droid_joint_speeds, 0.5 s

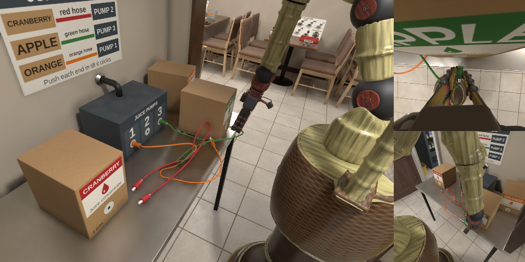R joints 19 29 22 120 -104 -13 65, 471 -86 68, 16 18 -97, 36 -92 -11, 19. Torso joints 357. Base. Camera 35 769 686, 51 -64 -58, -74 -67 9

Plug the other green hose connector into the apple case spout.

[-0.03, 0.02, -0.01, -0.03, 0.02, -0.01, 0.01, 1.00, 0.000, 0.000, 0.000, 0.000]
